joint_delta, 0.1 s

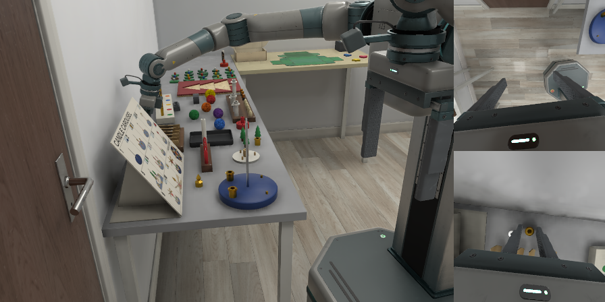R joints 86 40 -100 65 -96 65 -143, 794 -389 24, 24 -4 -97, -16 -99 0, 38. L joints 106 80 -85 125 105 -106 47, 414 441 260, 0 0 -100, 0 -100 0, 128. Torso joints 582. Base. Camera 766 892 541, -18 -89 -42, -97 22 -4

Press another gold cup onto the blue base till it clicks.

R499499500500500499500500 B500500500
